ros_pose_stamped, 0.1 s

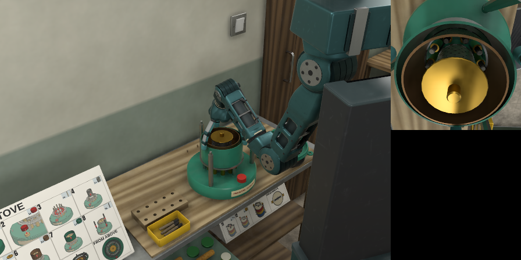R 481 117 200, 3 -1 -100, -99 10 -3, 148, tips 0 -88 151, 74 43 151, -74 43 151. Base. Camera -667 501 1008, 82 -20 -54, -26 -97 -3
pose: {position: {x: 0.4815, y: 0.1168, z: 0.1998}, orientation: {x: -0.670, y: 0.742, z: -0.013, w: 0.008}}
gripper: {position: 0.1478}
thumb: {thumb_x: 0.0000, thumb_y: -0.0880, thumb_z: 0.1507}
index: {index_x: 0.0737, index_y: 0.0426, index_z: 0.1514}
middle: {middle_x: -0.0741, middle_y: 0.0428, middle_z: 0.1513}
base: {forward: 0.0000, left: 0.0000, turn_left: 0.000}

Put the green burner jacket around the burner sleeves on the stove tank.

pose: {position: {x: 0.4829, y: 0.1120, z: 0.2327}, orientation: {x: -0.660, y: 0.751, z: -0.013, w: 0.008}}
thumb: {thumb_x: 0.0000, thumb_y: -0.0900, thumb_z: 0.1496}
index: {index_x: 0.0783, index_y: 0.0453, index_z: 0.1494}
middle: {middle_x: -0.0786, middle_y: 0.0455, middle_z: 0.1493}
base: {forward: 0.0001, left: 0.0000, turn_left: 0.000}
